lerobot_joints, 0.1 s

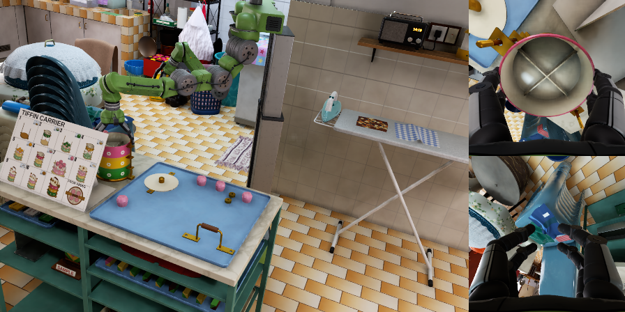R joints 9 13 -14 137 131 133 3, 517 -265 992, 52 -9 -85, -39 86 -33, 35, tips 18 -26 147, 18 25 146, -18 25 146, -18 -26 146. L joints 31 41 35 24 137 124 -52, 588 500 971, 0 -1 -100, 93 38 0, 126, tips 19 75 145, 18 -76 145, -18 -76 145, -18 76 145. Torso joints 756. Base. Camera 189 2063 1761, -6 -89 -46, -99 1 11
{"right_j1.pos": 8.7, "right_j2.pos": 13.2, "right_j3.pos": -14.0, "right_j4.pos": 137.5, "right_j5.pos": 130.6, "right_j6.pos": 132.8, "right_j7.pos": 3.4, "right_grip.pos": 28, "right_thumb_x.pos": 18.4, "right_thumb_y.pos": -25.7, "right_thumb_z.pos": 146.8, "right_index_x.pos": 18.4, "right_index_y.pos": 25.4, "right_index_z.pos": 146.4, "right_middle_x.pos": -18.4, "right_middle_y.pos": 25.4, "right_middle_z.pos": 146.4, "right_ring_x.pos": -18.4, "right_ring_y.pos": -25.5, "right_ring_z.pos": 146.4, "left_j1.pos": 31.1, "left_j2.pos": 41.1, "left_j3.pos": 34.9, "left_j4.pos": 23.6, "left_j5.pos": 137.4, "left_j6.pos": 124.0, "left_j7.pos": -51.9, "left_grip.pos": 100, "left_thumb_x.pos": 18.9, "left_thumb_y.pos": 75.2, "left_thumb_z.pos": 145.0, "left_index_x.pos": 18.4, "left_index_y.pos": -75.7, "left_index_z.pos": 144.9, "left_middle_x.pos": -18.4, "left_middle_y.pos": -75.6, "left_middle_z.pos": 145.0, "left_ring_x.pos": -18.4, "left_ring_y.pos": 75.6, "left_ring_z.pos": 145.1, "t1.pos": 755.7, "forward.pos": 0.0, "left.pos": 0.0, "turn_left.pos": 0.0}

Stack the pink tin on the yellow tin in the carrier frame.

{"right_j1.pos": 8.7, "right_j2.pos": 13.2, "right_j3.pos": -14.0, "right_j4.pos": 137.4, "right_j5.pos": 130.6, "right_j6.pos": 132.8, "right_j7.pos": 3.5, "right_grip.pos": 28, "right_thumb_x.pos": 18.4, "right_thumb_y.pos": -25.9, "right_thumb_z.pos": 146.8, "right_index_x.pos": 18.4, "right_index_y.pos": 25.8, "right_index_z.pos": 146.4, "right_middle_x.pos": -18.4, "right_middle_y.pos": 25.8, "right_middle_z.pos": 146.4, "right_ring_x.pos": -18.4, "right_ring_y.pos": -25.9, "right_ring_z.pos": 146.5, "left_j1.pos": 31.0, "left_j2.pos": 41.2, "left_j3.pos": 34.8, "left_j4.pos": 23.6, "left_j5.pos": 137.4, "left_j6.pos": 124.0, "left_j7.pos": -51.9, "left_grip.pos": 100, "left_thumb_x.pos": 19.2, "left_thumb_y.pos": 77.6, "left_thumb_z.pos": 144.5, "left_index_x.pos": 18.4, "left_index_y.pos": -77.8, "left_index_z.pos": 144.6, "left_middle_x.pos": -18.4, "left_middle_y.pos": -77.7, "left_middle_z.pos": 144.6, "left_ring_x.pos": -18.4, "left_ring_y.pos": 78.4, "left_ring_z.pos": 144.5, "t1.pos": 755.6, "forward.pos": 0.0, "left.pos": -0.2, "turn_left.pos": 0.0}
